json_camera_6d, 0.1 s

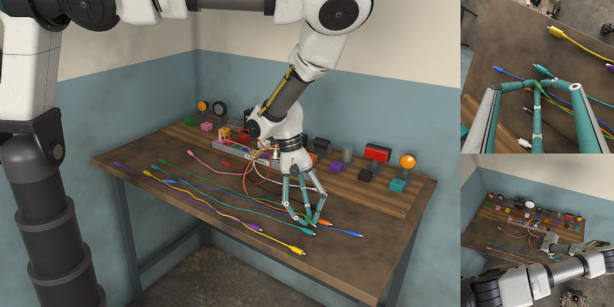R 213 176 951, 28 93 24, -73 5 68, 12, tips 0 -13 199, 11 7 199, -9 6 199. Base. Camera 608, -1 -89 -46
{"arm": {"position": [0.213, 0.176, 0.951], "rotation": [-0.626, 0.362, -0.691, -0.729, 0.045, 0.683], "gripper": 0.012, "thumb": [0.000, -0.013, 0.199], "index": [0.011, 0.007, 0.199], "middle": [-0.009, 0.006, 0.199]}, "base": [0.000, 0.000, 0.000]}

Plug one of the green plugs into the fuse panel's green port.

{"arm": {"position": [0.212, 0.172, 0.948], "rotation": [-0.626, 0.357, -0.693, -0.727, 0.054, 0.685], "gripper": 0.000, "thumb": [0.000, -0.007, 0.197], "index": [0.003, 0.002, 0.197], "middle": [-0.001, 0.001, 0.196]}, "base": [0.000, 0.000, 0.000]}
